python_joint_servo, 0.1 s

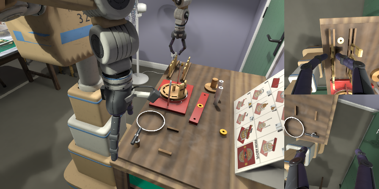R joints 114 47 -120 111 -73 11 -129, 364 -333 1052, 0 1 -100, 18 -98 -1, 126, tips 0 -75 146, 0 74 147. L joints 97 63 -124 92 -61 2 -63, 346 477 935, 0 0 -100, 100 -2 0, 20, tips 0 19 146, 0 -18 146. Torso joints 621. Base. Camera 516 -590 1394, -29 74 -61, 93 36 0
right.servo_j([1.995, 0.823, -2.098, 1.940, -1.267, 0.189, -2.248])
right.gripper.move(0.126)
right.move_thumb(0.000, -0.075, 0.146)
right.move_index(0.000, 0.074, 0.147)
left.servo_j([1.687, 1.108, -2.165, 1.608, -1.073, 0.032, -1.100])
left.gripper.move(0.020)
left.move_thumb(0.000, 0.019, 0.146)
left.move_index(0.000, -0.018, 0.146)
torso.move(0.621)
base.move(0.000, 0.000, 0.000)

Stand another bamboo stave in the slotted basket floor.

left.servo_j([1.687, 1.103, -2.163, 1.611, -1.074, 0.031, -1.093])
left.move_index(0.000, -0.017, 0.146)
